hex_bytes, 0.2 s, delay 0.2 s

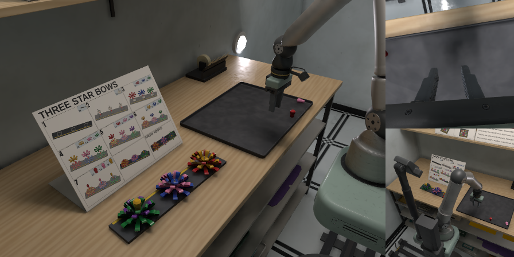R 304 543 1013, -1 100 0, -65 0 -76, 35. Camera 1455, 0 53 84, 100 0 0

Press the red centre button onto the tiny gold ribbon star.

8365B2839800800800AD6
